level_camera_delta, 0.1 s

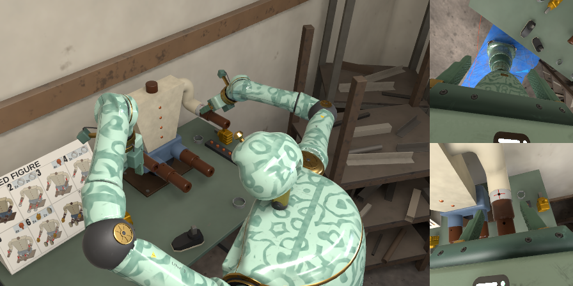R 5 970 1474, -51 71 49, 69 0 72, 69. L -194 756 806, 0 100 0, 41 0 91, 110. Base. Camera 1268, 1 61 79, 100 -2 0

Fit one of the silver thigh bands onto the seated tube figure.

R506497500497503503500 L500500500 B500500500
